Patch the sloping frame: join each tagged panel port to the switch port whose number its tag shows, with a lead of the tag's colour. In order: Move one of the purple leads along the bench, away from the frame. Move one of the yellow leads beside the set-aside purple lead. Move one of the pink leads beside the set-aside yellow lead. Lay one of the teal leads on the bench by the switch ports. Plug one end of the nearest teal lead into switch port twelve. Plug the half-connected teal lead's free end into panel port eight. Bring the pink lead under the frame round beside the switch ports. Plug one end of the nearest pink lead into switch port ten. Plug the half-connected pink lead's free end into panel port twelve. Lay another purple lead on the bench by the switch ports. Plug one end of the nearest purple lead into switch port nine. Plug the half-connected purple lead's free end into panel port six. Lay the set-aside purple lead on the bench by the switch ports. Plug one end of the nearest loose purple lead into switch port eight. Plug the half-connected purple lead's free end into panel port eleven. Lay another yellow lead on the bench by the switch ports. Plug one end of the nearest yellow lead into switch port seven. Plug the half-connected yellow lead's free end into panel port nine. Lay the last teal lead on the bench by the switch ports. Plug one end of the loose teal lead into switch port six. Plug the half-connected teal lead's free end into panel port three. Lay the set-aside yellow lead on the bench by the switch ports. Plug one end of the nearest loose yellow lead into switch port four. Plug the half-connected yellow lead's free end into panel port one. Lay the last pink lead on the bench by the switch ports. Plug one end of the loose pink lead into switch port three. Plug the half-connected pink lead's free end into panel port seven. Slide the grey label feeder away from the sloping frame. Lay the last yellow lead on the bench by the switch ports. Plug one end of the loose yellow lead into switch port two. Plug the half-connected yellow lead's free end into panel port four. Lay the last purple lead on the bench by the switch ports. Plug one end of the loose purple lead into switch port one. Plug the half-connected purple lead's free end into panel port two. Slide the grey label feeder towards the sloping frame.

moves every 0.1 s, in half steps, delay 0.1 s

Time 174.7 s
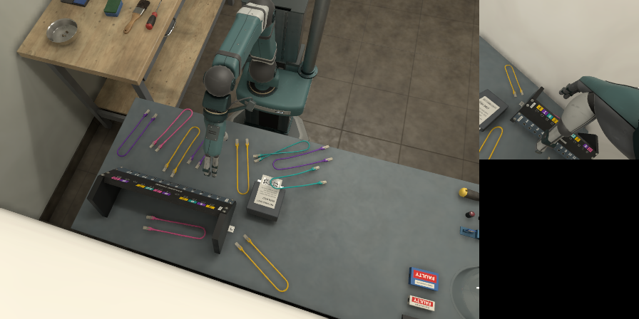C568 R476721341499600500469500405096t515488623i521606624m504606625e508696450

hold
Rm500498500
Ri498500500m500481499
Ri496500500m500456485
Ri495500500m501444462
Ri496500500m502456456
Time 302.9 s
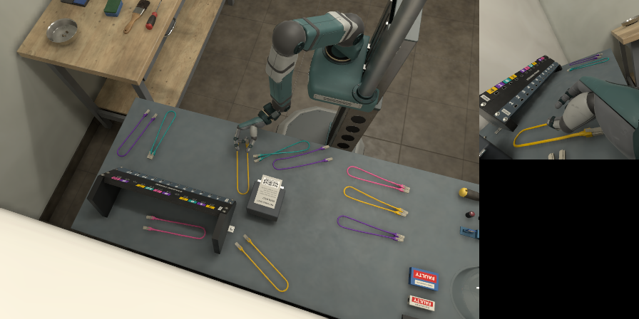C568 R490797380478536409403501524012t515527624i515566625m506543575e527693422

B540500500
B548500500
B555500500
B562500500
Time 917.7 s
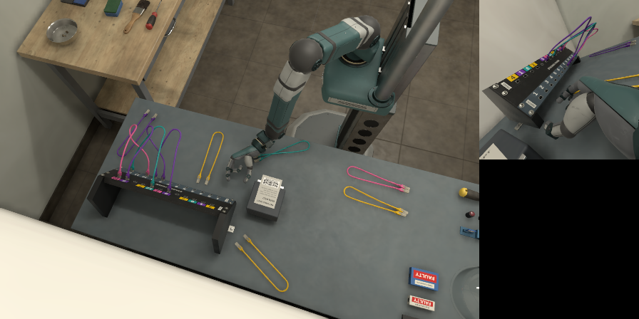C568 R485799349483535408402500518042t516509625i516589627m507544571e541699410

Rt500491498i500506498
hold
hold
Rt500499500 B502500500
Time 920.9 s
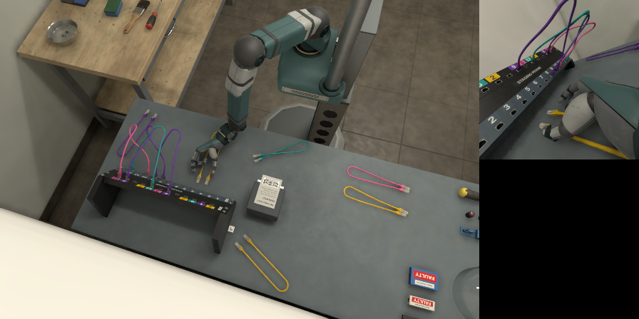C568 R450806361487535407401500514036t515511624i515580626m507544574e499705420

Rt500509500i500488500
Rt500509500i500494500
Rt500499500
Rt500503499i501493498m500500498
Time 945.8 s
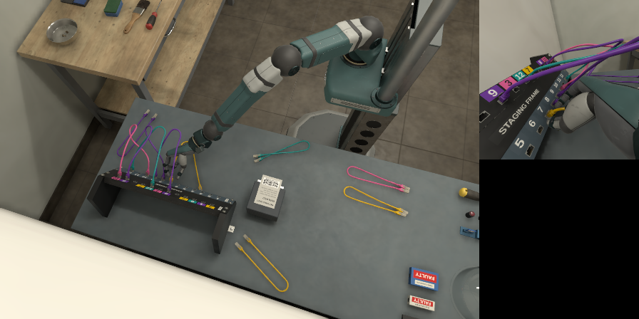C568 R423794353473557423405499532013t515527625i515565625m507544575e529717421

R503474501i499505501m499500501
R508456503i499505500
R513450505i500503500
R515454504i500499500m500500499
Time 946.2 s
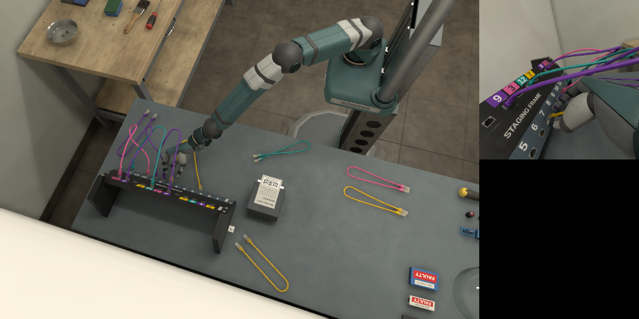C568 R423790354473557423405499532015t515527625i515569626m506544577e530713421

R512464503i500497500m500500498
R507480501i500497500
hold
hold
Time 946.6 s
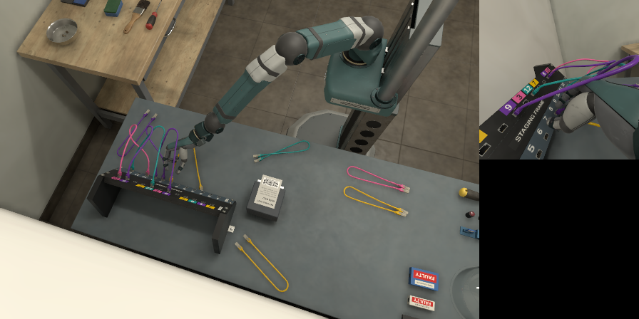C568 R426782354473557422405499532014t515527625i515568626m506544575e532705422

hold
hold
hold
hold
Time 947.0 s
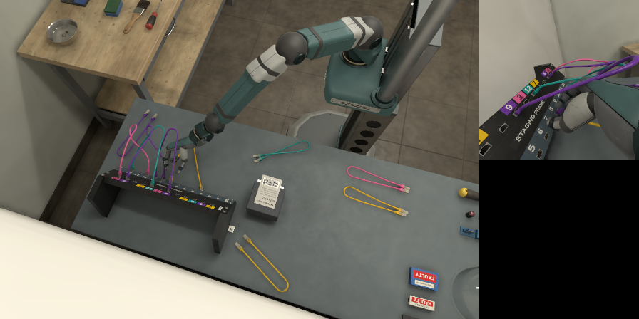C568 R426782354473557423405499532014t515527625i515567626m506544575e532705422

R514510507496502502500
R530522512494502501500
R543532517492502502500
R548538517490502502500
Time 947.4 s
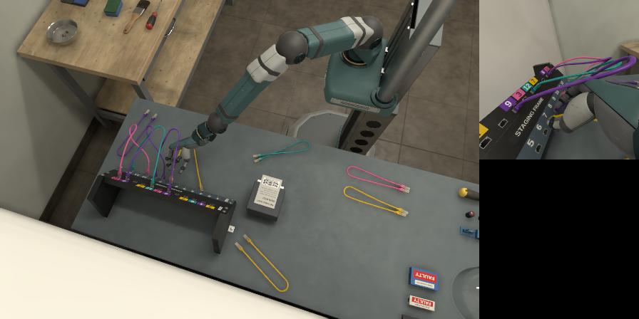C568 R429784355472555421406499533014t515527625i515567626m506544575e532704422

R551540518488504503500
R551540520487504501500
R553540519487502501500
R552536517488502503500t500501500i500499500
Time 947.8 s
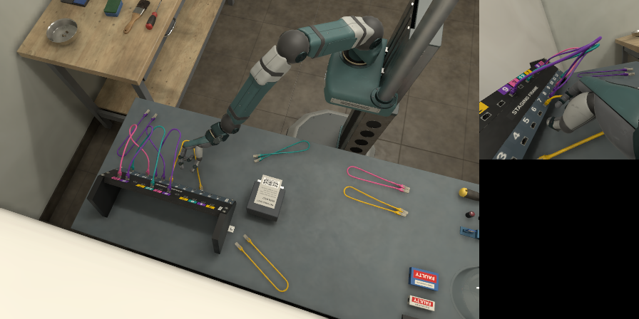C568 R437791359470549418406500534014t515527625i515567626m506544575e533703422

R547508515490502502500
R547476515490502502500
R575470518492498502500
R610488521496496500500
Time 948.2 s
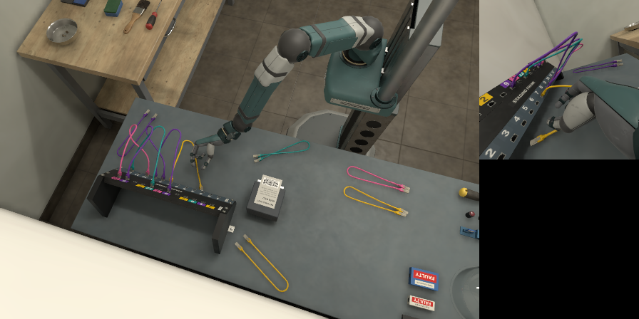C568 R447795363468542415407501536013t515527625i515567626m506544575e534700422

R630504523496492502500
R637514524496492502500
R642520524496490502500
R637520524496490500500
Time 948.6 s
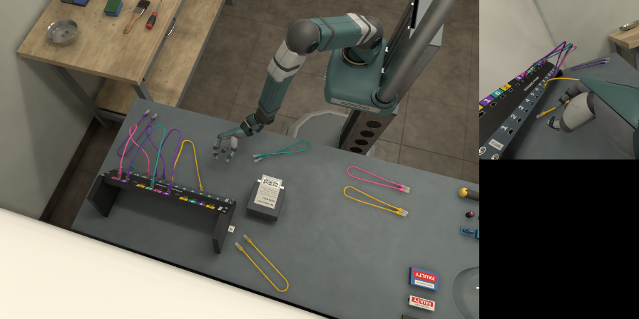C568 R473793369471538412405501532013t515527625i515566626m506544575e539692421

R625518521496490500500
R605514517496490502500
R579512509498492501500
R554508506498494501500
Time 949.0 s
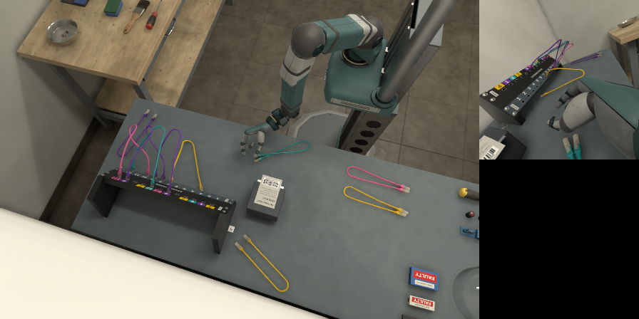C568 R496796374475536410404502527013t515527625i515566626m506544575e542692417

R528504502
R511502499
hold
hold
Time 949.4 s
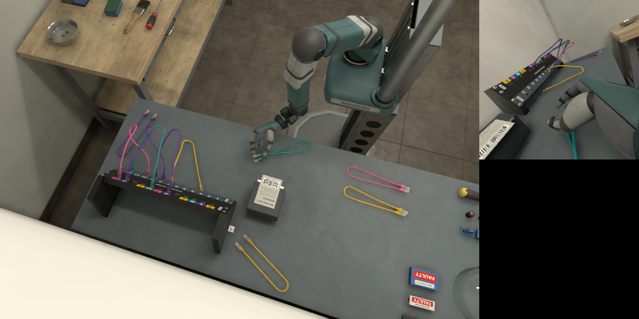C568 R506797375478535409403501524013t515527625i515566626m506544575e543693415

hold
B506500500
B515500500
B527500500
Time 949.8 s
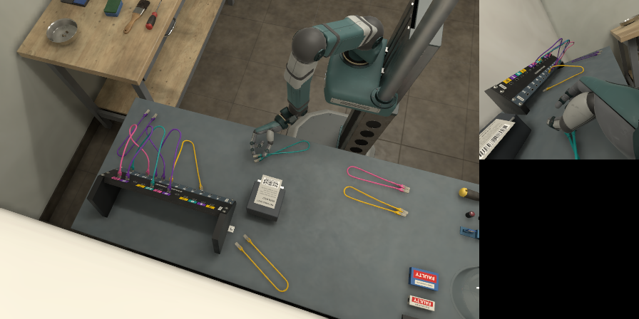C568 R506797375478535409403501524013t515527625i515566626m506544575e542693415

R496502502 B538500499
B547500499
B555500499
B561500500
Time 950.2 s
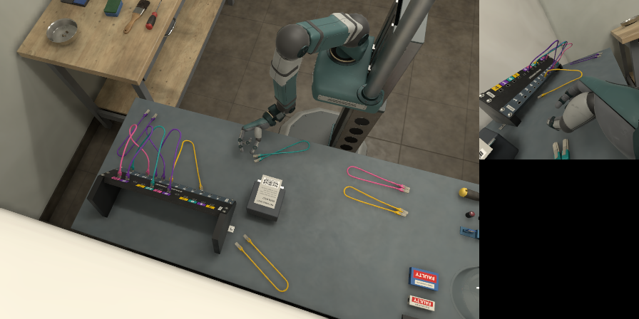C568 R492798380478535409403501524013t515527625i515566626m506544575e528694419

B566500500
B569500499
B571500499
B569500499
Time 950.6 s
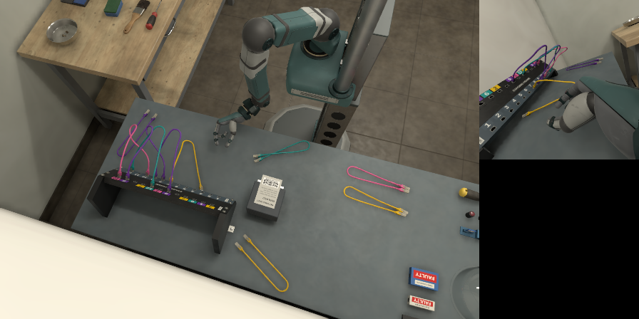C568 R469798387478535409403501524013t515527625i515566626m506544575e503694427

B566500500
B561500500
B555500500
B547500500
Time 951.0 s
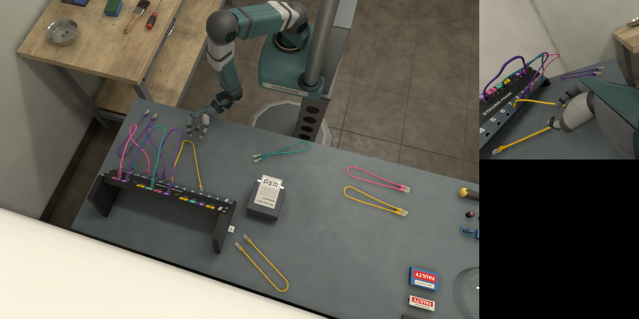C568 R442798395478535409403501524013t515527625i515566626m506544575e476694436

B538500500
B527500500
B516500499
hold
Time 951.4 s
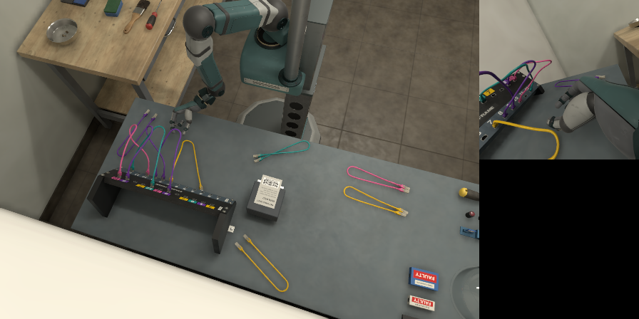C568 R424798401478535409403501524013t515527625i515566626m506544575e460694441

hold
hold
hold
hold
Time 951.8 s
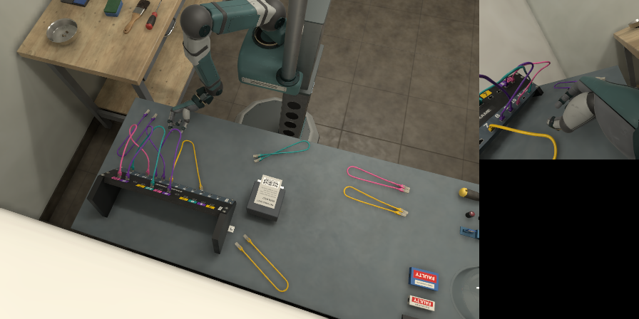C568 R422798402478535409403501524013t515527625i515566626m506544575e459694441

R500482500
R500460500
R501434502
R501412502
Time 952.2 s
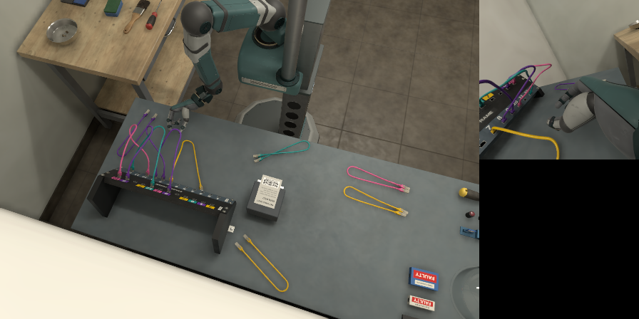C568 R422795402478535409403501524013t515527625i515566626m506544575e461690443

R502388499
R503372496
R506366490500498500500
R516372477500494500500
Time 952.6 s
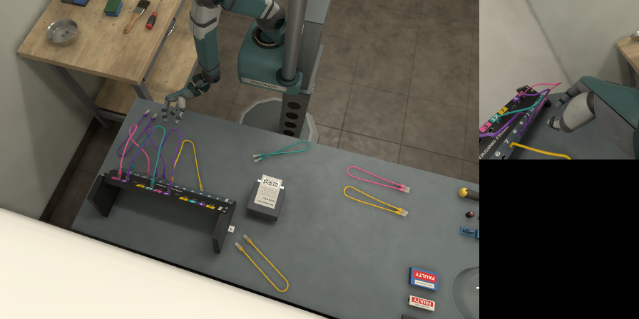C568 R422772402478535409403501524013t515527625i515566626m506544575e474669453

R533394447500486500500
R549420417500478500500
R561456394500474500500
R567484384500472500500
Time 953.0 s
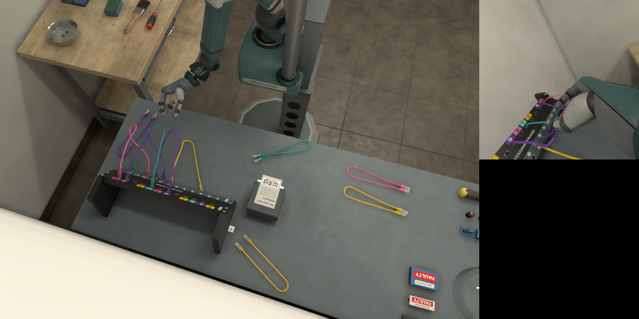C568 R427751395484535408402501518013t515527625i515566626m506544575e494655464

R570498381500472500500
R573504382500472500500
R572522384498474501500
R567548393497476499500
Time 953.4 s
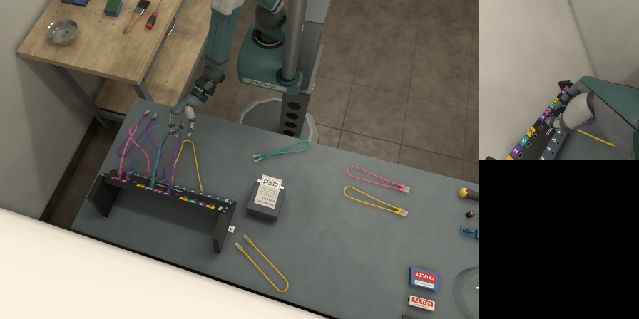C568 R441747372502536407400501498013t515527625i515566626m506544575e497657458

R550586419499482498500
R534616446500488500500
R519634474
R507640492
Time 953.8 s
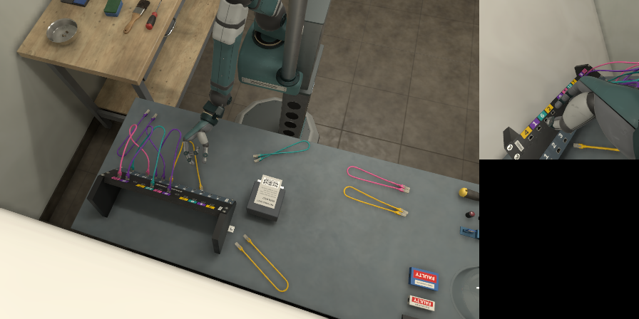C568 R454763352516535408401501484013t515527625i515566626m506544575e492668440

R503638501
R499632503
R490612502500502500500
R482590504500504500500
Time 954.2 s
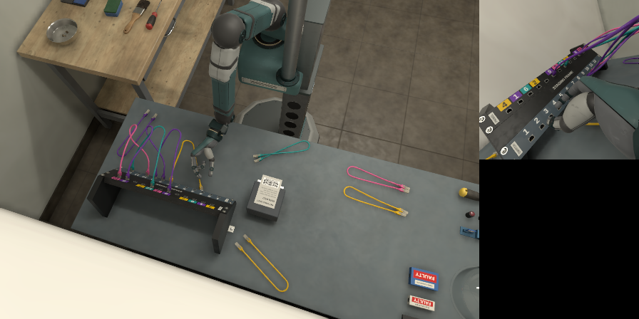C568 R455791351517535408402501483013t515527625i515566626m506544575e484689423

R478560504500504500500
R477538502500504500500
R483518501
hold
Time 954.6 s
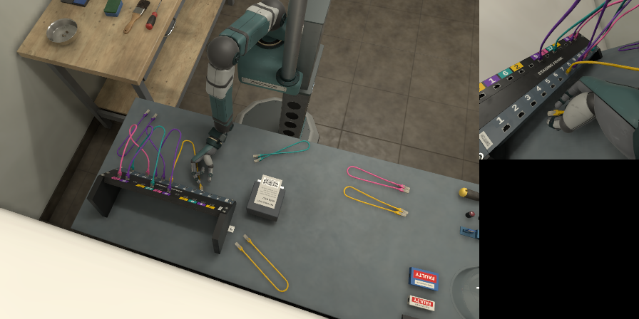C568 R451805351515535407401501485013t515527625i515566626m506544575e479703418

hold
hold
hold
R494502487
R488508475
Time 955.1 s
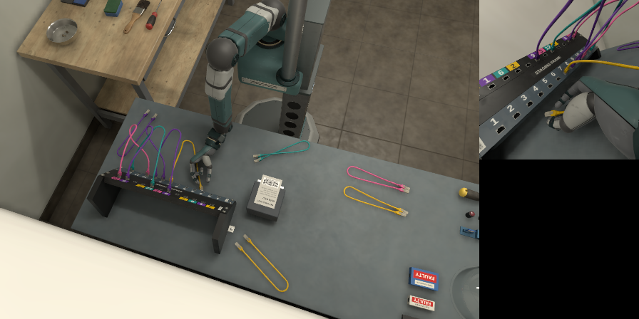C568 R450806351514535407401501485013t515527625i515566626m506544575e479704418

R488514475
R491516485
R495516494
R497514499
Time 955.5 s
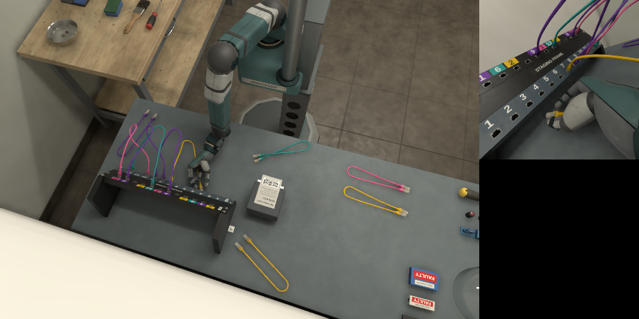C568 R448808347514535407401501485013t515527625i515566626m506544575e478707417

R501510502
hold
R501504502
hold
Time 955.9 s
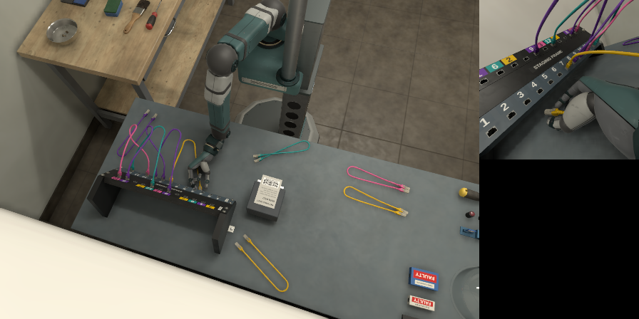C568 R447810346514535407401501485013t515527625i515566626m506544575e478709416

hold
R501506502m501500500
hold
R501508502
Rm500499500
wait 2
Rt499506500i500494500m499500500
hold
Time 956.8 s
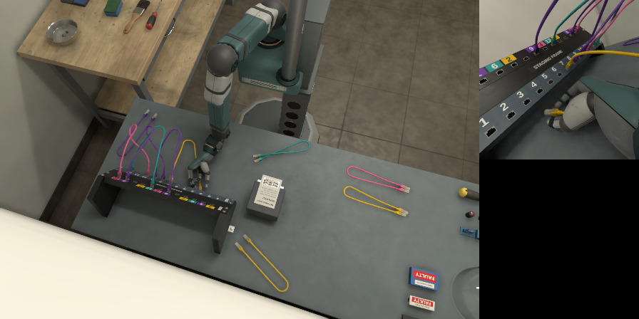C568 R447810346514535407401501485012t515527625i515566626m507543574e478709416

Ri500494500
Rt500506500i501493500
Rt500506500i501494500
Rt499506499i500498499
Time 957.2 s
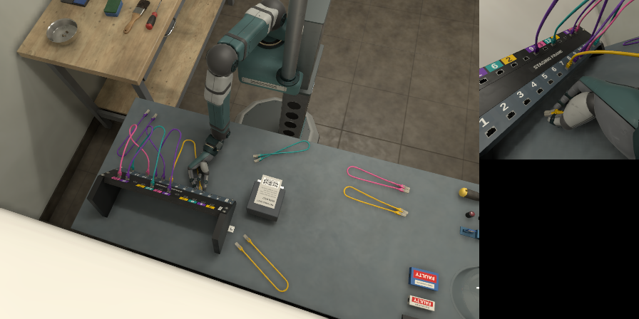C568 R447810346514535407401501485005t516532625i515561626m506543574e478709416

Rt500506498i501493498
Rt500512496i502486496m500500498
Rt501517494i503480494m501500497
Rt501518494i503480493
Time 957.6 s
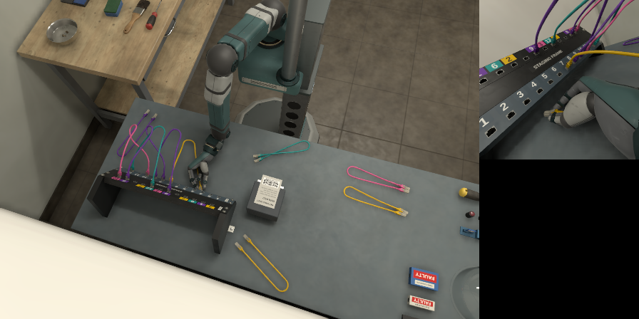C568 R447810346514535407401501485001t516535625i516558626m506543574e478709416

Rm500500497
Rm500500497
Rm500500497
hold
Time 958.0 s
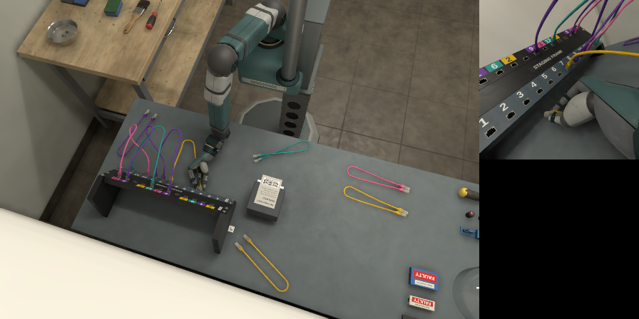C568 R447810346514535407401501485000t516535625i516557626m506544572e478709416

hold
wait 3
R502502510
R501496517501502497500
R498492528m500500497
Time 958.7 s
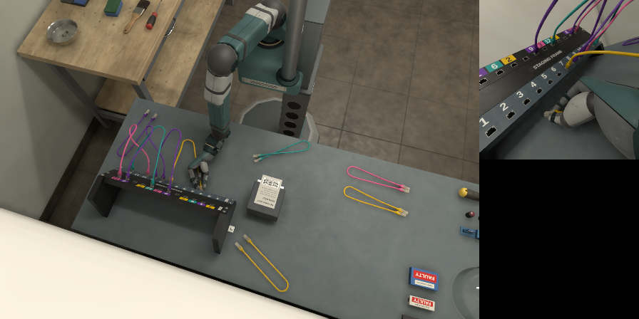C568 R447810347514535407401501485000t516535625i516557626m506544571e478709417

R496488533500504500500
R498482534t501514496i503486495m500500497
R504472531504502500500t500510497i502490497m500500497
R513456523512498501500m500500497
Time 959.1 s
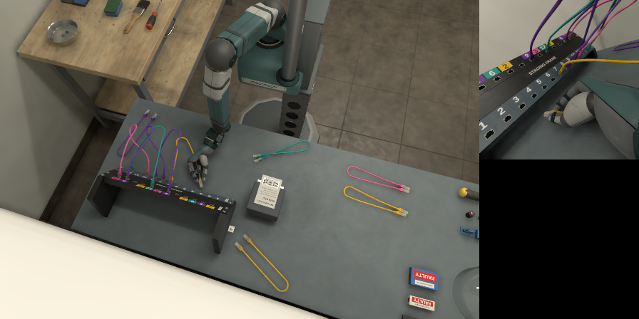C568 R447807353512536407401501488001t516535625i516557626m506544568e477705419

R521438512514494502500m500500497
R521420503512494501500t501512497i501488496
R514410496t501511497i501489496m500501498
R505404491500498500500
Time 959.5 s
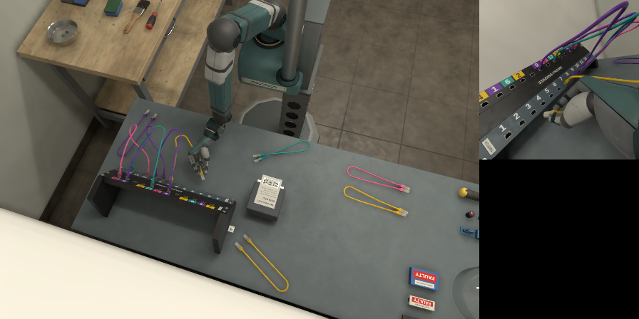C568 R450794356514544411401502485001t515535625i516557627m506544564e481690424

R499402489496500500500
R499400487493500499500
R499400487493500499500
R498408490496500500500
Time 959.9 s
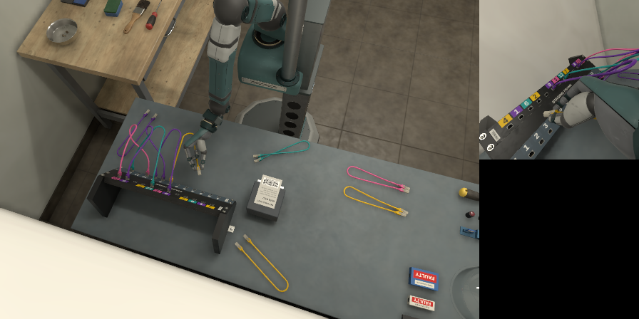C568 R450773354514541410401502485002t515534625i516557626m506545564e487675434

R498418490496500500500
R498438492496500500500
R497458495
R499478498497500499500
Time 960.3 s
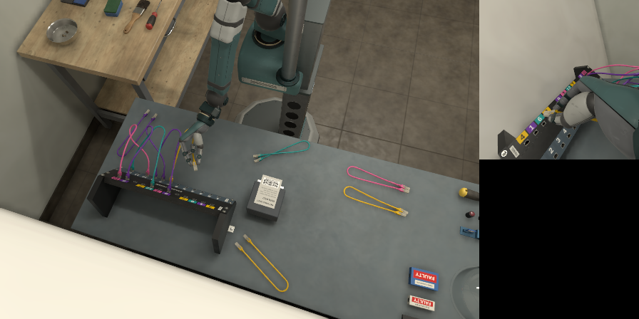C568 R450759352514538409401501485002t515534625i516557626m506545564e493665443

R500492500
hold
hold
hold
B498500500
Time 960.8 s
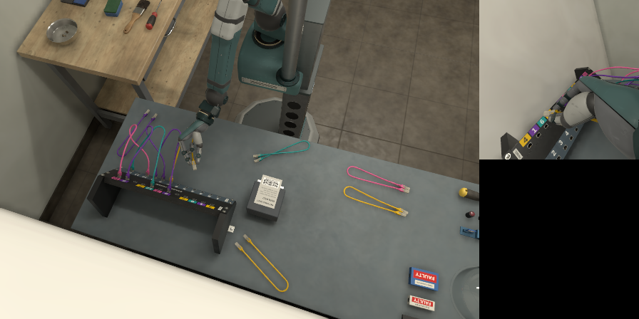C568 R450756352514537408401502485002t515534625i516557626m506545564e494664445

B489500500
B475500500
B460500501
B449500501
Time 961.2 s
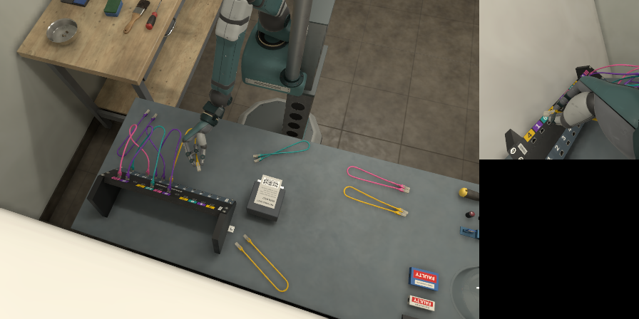C568 R456756350514537408401502485002t515534625i516557626m506545564e498664443

B442500501
B438500501
B438500502
B443500502
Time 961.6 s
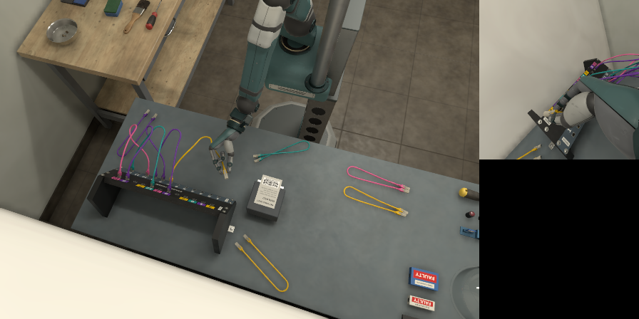C568 R480756342514537408401502485002t515534625i516557626m506545564e520664436

B452500501
B463500501
B477500500
hold
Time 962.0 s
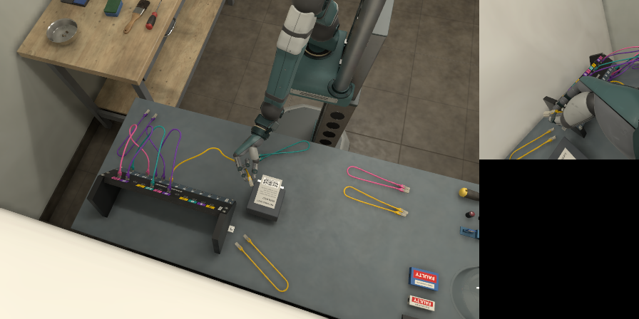C568 R498756336515537408401501485002t515535625i516557626m506545564e540664430

hold
hold
hold
hold
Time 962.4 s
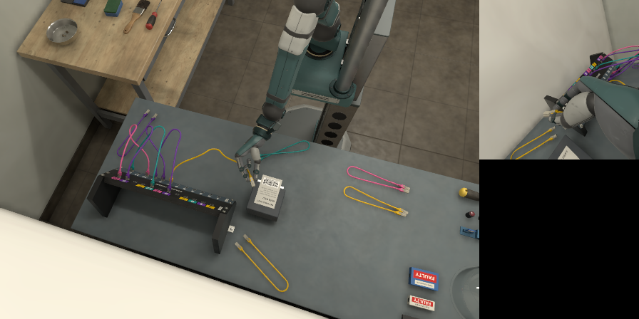C568 R498756336515537408401502485002t515535625i516557626m506545564e542664429

hold
hold
hold
R486500502502502499500
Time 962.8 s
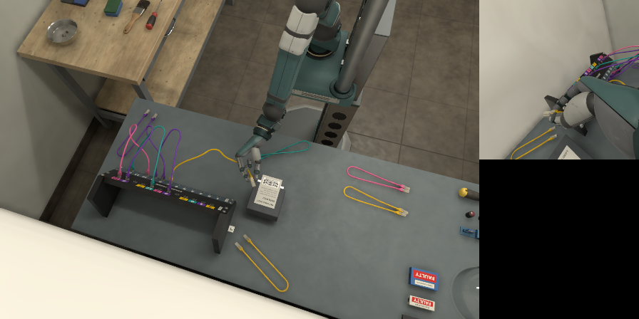C568 R499756336515537408401502485002t515535625i516557626m506545564e542664429

R465500505504506500500
R442500508504508500500
R426500508506512499500
R416500509509512500500
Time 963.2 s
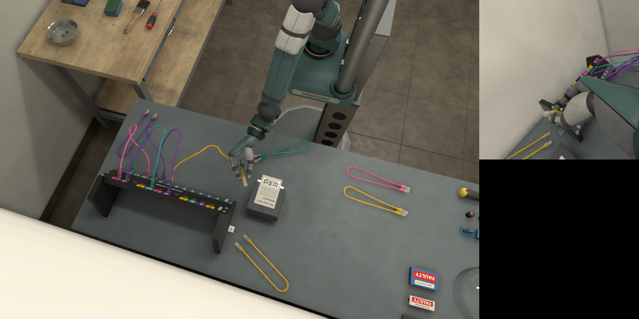C568 R490756337511540409401502489002t515535625i516557626m506545564e540664430

R408500510511514499500t501512497
R404502512511514499500t501514496i502487496
R404500512508514498500t501515495i502486495m500500499
R405500514508512498500t502516494i503484494
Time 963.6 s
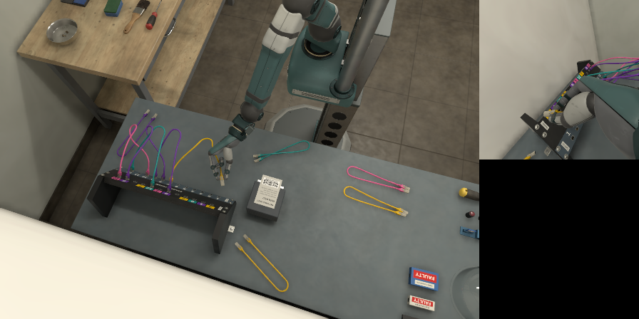C568 R474757338504545411400503497002t515535625i516557626m506545564e535666430

R405500514508512498500t502517494i503482493
R405502514510512498500t502519493i503481492
R405500514510510498500i503481493
R405500514508510498500
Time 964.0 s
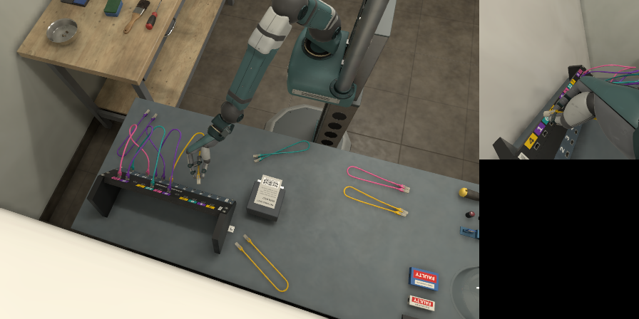C568 R454757340497550414400505506001t514535625i516557626m506545563e528670430

R405500514508510498500
R404500512508510498500
R404500512510508498500
R405500514510508498500
